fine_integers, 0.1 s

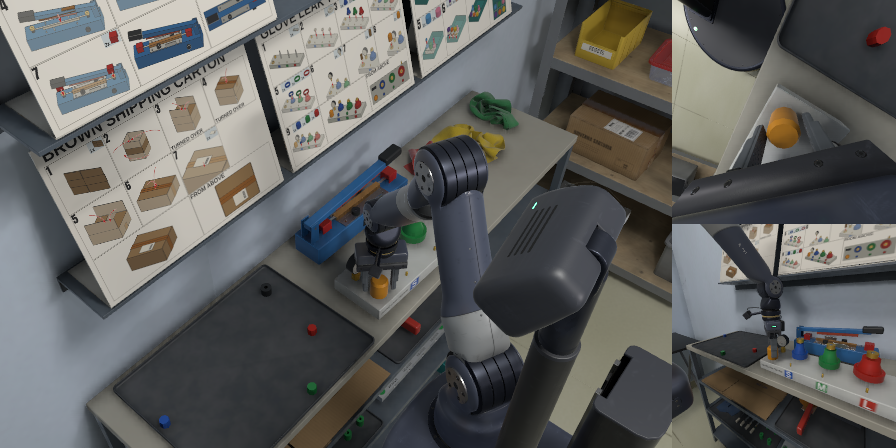R 408 -167 913, -1 0 -100, 70 71 0, 53. Base. Camera -157 665 2114, 45 -54 -71, -77 -64 0
40809,-16681,91280,-11929,-28985,37,5293,0,0,0

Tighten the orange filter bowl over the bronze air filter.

40725,-16666,91239,-11961,-28973,37,5293,4,0,3
